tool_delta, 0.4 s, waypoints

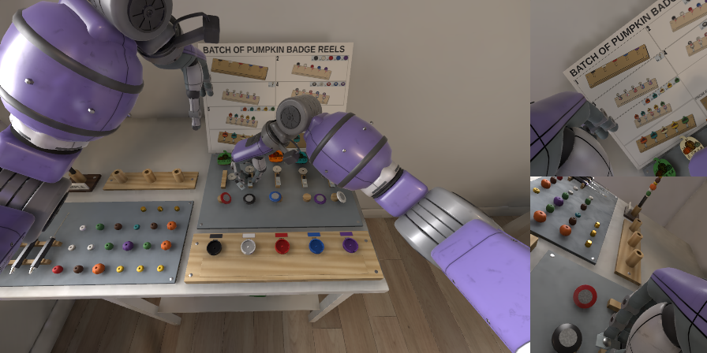R -40 435 359, 1 100 0, -98 1 20, 9, tips 15 34 124, 24 56 126, 7 60 125, -10 41 60. L -126 241 386, 0 100 -1, 0 -1 -100, 96, tips 15 12 123, 21 -106 124, 4 -106 125, -13 -107 122. Base. Head 0 50. Camera 477, 0 77 64, 100 0 0

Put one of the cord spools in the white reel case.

R588481500501507502491t501505499i500497499m500498499r500500499 L500500500 B500500500 E500500
